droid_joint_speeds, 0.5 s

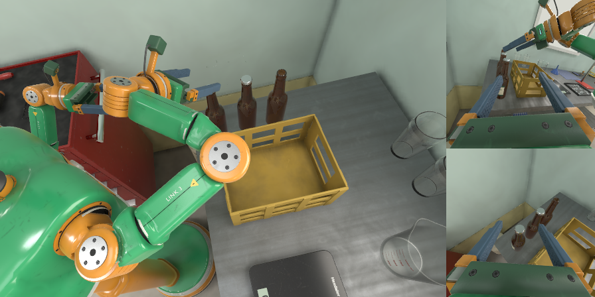R joints 99 27 -78 123 -128 102 89, 448 -60 1185, 80 0 -60, -1 -100 -1, 80. L joints -7 15 30 139 -81 81 -21, 322 86 1160, 47 -88 -7, -82 -47 33, 80. Torso joints 891. Camera 164 -367 1623, 32 32 -89, 55 -83 -10

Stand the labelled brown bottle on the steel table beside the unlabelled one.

done
